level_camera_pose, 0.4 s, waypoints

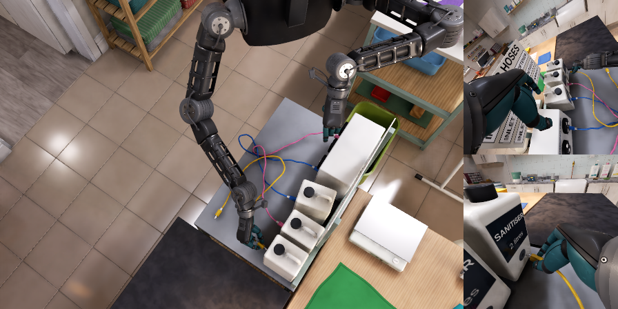R 24 1583 298, 50 81 -32, -53 0 -85, 4, tips 17 33 125, 16 59 126, 7 45 63, -10 43 56. L 245 1231 605, 0 100 -2, 9 2 100, 41, tips 15 -8 124, 15 -85 125, 7 -43 74, -10 -40 66. Base. Camera 1638, -5 92 39, 100 5 0
R506896325550581468447500415004t500500500i500500500m500500500r500500500 L561808401500600498509502600041t500500500i500500500m500500500r500500500 B500500500

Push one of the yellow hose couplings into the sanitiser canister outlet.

R508895324548584473450500413000t502513496i502487496m500499502r500499501 L561808401500600498508502600041m500500499r500500499
